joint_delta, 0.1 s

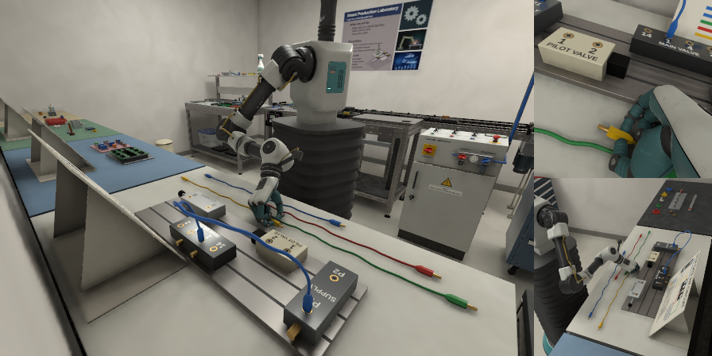R joints -31 34 122 -10 -67 107, 326 -406 -3, 39 15 -91, 32 -95 -2, 2, tips 18 33 106, 19 57 108, 6 43 68, -10 41 61, -21 40 55. Torso joints 435. Base. Camera 841 -698 385, -82 43 -38, 46 89 0

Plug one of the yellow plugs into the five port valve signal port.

R501498498499502499498t500503499i501496499m500500500r500501499l500501499 B500500500
